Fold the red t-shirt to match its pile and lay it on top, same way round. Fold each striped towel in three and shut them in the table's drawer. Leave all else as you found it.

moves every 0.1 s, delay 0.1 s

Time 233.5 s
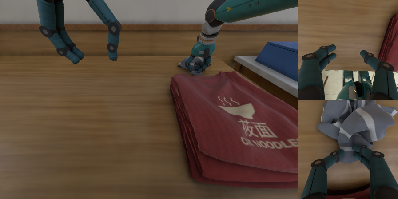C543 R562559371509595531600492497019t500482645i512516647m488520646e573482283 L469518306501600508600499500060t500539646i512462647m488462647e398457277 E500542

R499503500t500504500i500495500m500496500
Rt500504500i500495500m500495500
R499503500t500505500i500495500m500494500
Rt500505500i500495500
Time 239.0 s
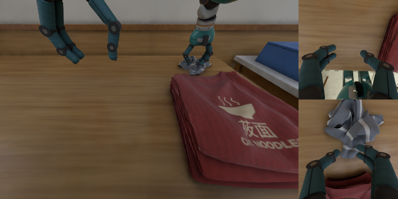C543 R559548370517595526598483495041t500471645i512528646m488529647e569476285 L469518306501600508600499500060t500539646i512462647m488462647e398457277 E500542

R501505498
R503511496
R503516496
R502517497
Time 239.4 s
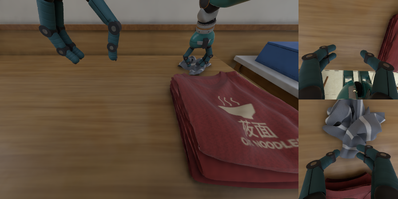C543 R560551369518595526598483495041t500471645i512528646m488528647e570477285 L469518306501600508600499500060t500539646i512462647m488462647e398457277 E500542

R501516498
R500513499
R500508500
R500503500
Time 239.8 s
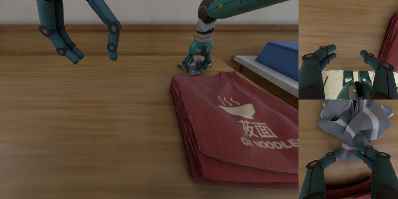C543 R560557368518595526598483495041t500471645i512528646m488528647e569480284 L469518306501600508600499500060t500539646i512462647m488462647e398457277 E500542

hold
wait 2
R500501501
R500502501
R500503501
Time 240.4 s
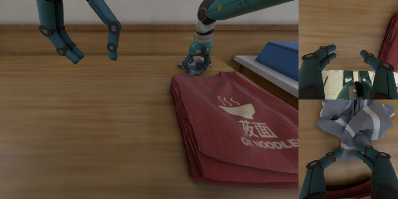C543 R560558369518595526598483495041t500471645i512528646m488528647e568481284 L469518306501600508600499500060t500539646i512462647m488462647e398457277 E500542

R500504501
hold
R501503500499501499500
hold
